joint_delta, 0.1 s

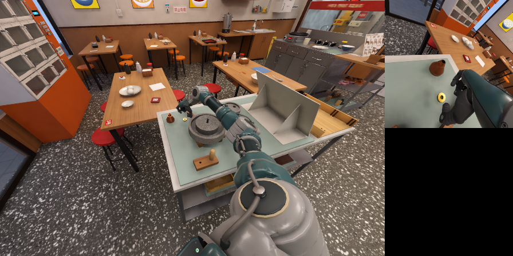R joints 49 52 -31 55 72 -61 -28, 649 -473 853, 0 -1 -100, 97 22 0, 29, tips 16 17 107, 16 77 107, 6 44 74, -10 40 66, -22 39 59. Torso joints 664. Base. Head -42 44. Camera 115 -61 1389, 53 -48 -70, -67 -74 0

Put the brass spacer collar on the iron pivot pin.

R503495500487500502493499t500500500i499500500m500500500r500500500l500500500 B500500500
